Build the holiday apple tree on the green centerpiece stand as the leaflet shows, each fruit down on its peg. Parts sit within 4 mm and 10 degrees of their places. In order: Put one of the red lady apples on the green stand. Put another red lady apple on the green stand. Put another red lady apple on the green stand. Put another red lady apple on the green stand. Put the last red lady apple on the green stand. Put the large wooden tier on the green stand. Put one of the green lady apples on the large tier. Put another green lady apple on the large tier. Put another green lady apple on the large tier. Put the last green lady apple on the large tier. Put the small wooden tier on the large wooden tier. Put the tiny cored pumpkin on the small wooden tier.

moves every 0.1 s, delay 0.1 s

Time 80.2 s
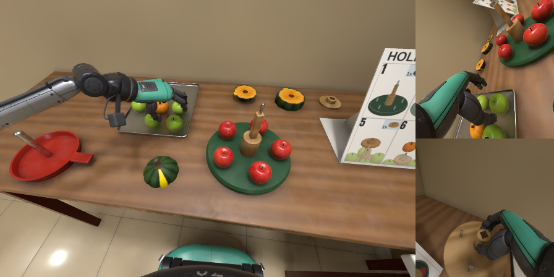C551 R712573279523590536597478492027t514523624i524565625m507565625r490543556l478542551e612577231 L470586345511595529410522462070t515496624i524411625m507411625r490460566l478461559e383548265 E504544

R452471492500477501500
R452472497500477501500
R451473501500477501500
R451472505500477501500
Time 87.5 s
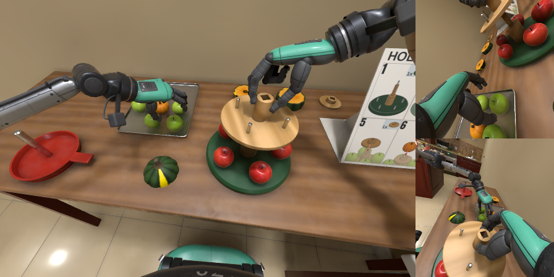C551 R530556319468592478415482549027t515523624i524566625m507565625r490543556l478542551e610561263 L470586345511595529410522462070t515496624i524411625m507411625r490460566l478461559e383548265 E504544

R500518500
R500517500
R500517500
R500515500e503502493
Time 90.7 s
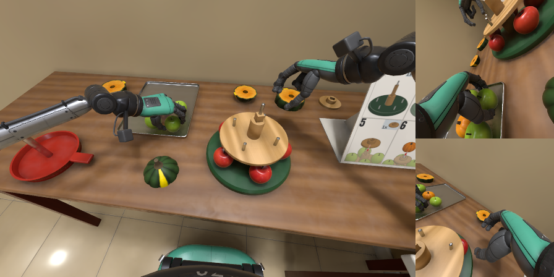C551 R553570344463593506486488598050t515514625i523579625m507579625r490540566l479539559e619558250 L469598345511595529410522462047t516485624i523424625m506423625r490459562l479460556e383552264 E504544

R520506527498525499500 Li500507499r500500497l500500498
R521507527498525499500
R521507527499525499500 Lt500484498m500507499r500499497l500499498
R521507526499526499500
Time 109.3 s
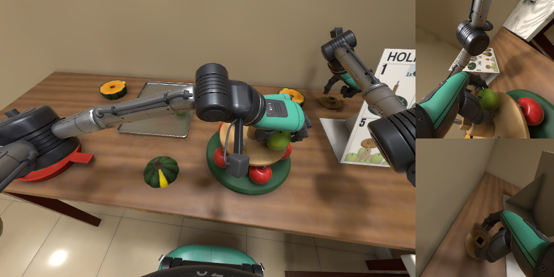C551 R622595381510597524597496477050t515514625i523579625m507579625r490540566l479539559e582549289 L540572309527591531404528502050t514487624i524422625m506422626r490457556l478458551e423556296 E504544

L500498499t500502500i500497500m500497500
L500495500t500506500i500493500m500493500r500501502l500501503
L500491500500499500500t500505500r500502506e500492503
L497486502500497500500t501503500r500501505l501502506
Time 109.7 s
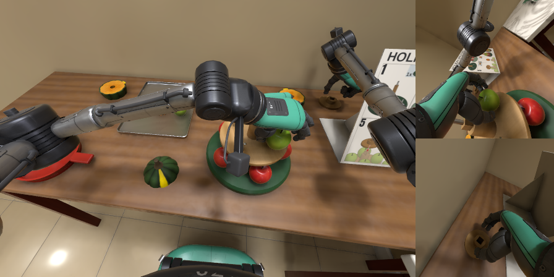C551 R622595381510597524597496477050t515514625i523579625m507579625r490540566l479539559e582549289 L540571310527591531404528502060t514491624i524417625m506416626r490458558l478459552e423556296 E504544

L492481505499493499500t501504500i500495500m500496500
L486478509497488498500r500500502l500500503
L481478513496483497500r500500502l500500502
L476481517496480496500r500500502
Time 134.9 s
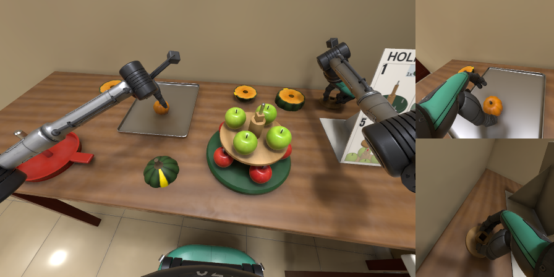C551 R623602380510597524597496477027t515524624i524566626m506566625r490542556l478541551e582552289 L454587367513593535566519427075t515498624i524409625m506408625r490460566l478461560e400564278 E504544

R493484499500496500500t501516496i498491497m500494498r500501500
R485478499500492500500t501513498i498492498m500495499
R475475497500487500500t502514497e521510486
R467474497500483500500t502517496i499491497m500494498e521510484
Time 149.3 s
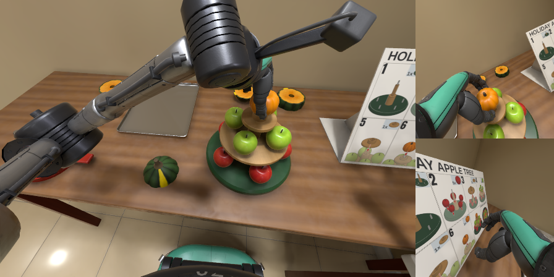C551 R632573303528589535595468505048t515515625i524578625m507578625r490540566l479539559e611577211 L528553318536593510479519404051t515488624i524422625m506422625r490458556l478458551e433557298 E504544

L500503500
hold
hold
L500501501t500489499i499506499m500505499r500499500
L500500501t500496500i500502500m500502500
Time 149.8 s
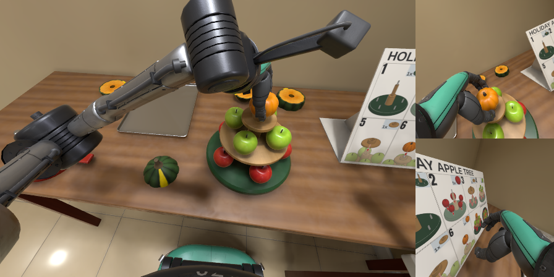C551 R632572303528589535595468505048t515515625i524578625m507578625r490540566l479539559e611577211 L528554318536593511479519404051t515488624i524422625m506422625r490458556l478458551e432558298 E504544

L500499500t500501500i500499500m500499500r500501500
L500499500t500501500i500499500r500501500
L500499500t500501500i500498500m500498500
L500497500t500502500i500498500m500497500
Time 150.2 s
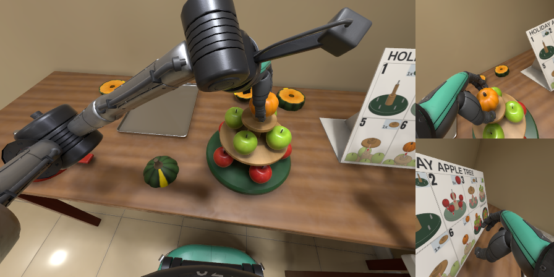C551 R632573303528589535595468505048t515515625i524578625m507578625r490540566l479539559e611577211 L528554318536593510479519404055t515490624i524420625m506421625r490458556l478458551e432558298 E504544

L500493500t500505500i500493500m500493500r500500501l500501501
L500489500t500509500i500489500m500489500r500502503l501503503
L499482500t500506500r500501506l500501503
L497476500r500501504l501501505e504485506
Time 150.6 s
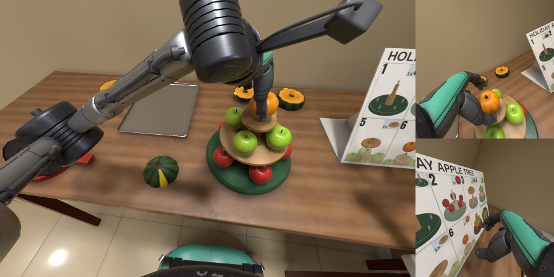C551 R632572303528589535595468505048t515515625i524578625m507578625r490540566l479539559e611577211 L528551318536593510479519404071t515497625i524411626m506411625r490460558l478460553e433557299 E504544

L490473502r500500503e499484505
L482474505r500500502l500500503e492487502
L470480508r500500502l500500502
L460486510t500499500r500500502l500500502
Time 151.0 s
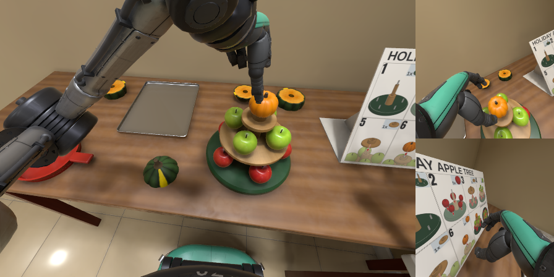C551 R632573303528589535595468505048t515515625i524578625m507578625r490540566l479539559e611577211 L523540320536593511479519404075t515498624i524408625m506409625r490460563l478460557e432551300 E504544

L453491511r500500502
L450493512r500500502
L454495511l501501501
L462496509r500500501
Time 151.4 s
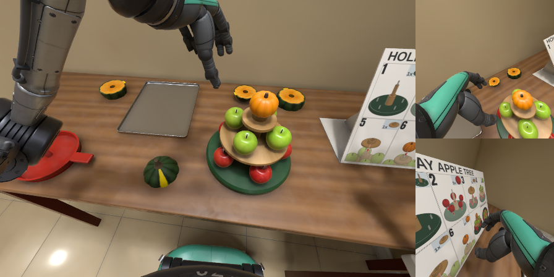C551 R632573303528589535595468505048t515515625i524578625m507578625r490540566l479539559e611577211 L503536325536593511479519404074t515498624i524408625m506409625r490460565l478460559e418552295 E504544

L473497507
L483498505
L492499503
L497500501
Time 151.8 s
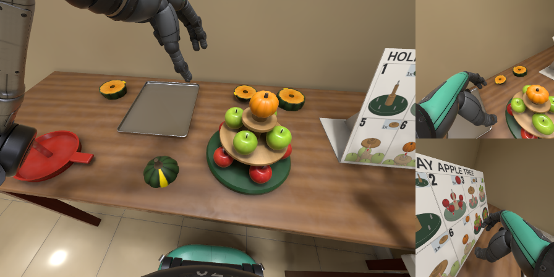C551 R632573303528589535595468505048t515515625i524578625m507578625r490540566l479539559e611577211 L492535327536593510479519404074t515498624i524408625m506409625r490460566l479461560e408554290 E504544

hold
hold
hold
hold
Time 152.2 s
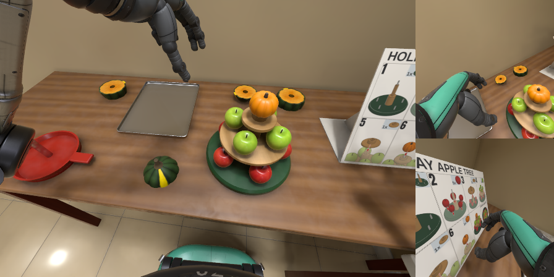C551 R632573303528589535595468505048t515515625i524578625m507578625r490540566l479539559e611577211 L492535327536593510479519404074t515498624i524408625m506409625r490460566l479461560e408554289 E504544

hold
hold
hold
hold
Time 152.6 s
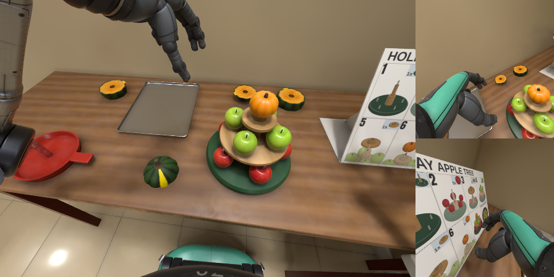C551 R632573303528589535595468505048t515515625i524578625m507578625r490540566l479539559e611577211 L492535327536593510479519404074t515498624i524408625m506409625r490460566l479461560e408554289 E504544

done
